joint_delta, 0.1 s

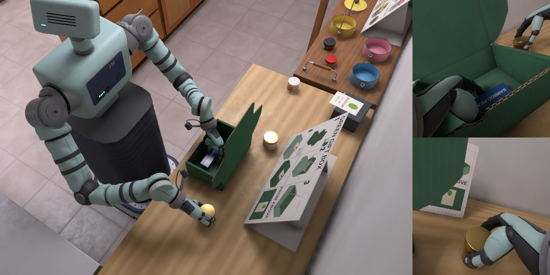R joints 37 27 -16 95 36 -75 84, 634 -187 43, 32 41 -86, 90 -41 14, 52, tips 13 7 105, 17 71 105, 4 72 105. L joints 36 13 -23 104 48 -95 74, 525 29 20, -3 -41 -91, -100 3 2, 42, tips 13 -12 105, 17 -66 106, 3 -66 105. Torso joints 233. Base. Camera 877 -507 1130, -31 45 -84, 85 52 -4

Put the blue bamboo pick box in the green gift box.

R504501510529519458513485t501512499i500493501m500496500 L517497513517526454521499t500500500i500500500m500500500 B500500500
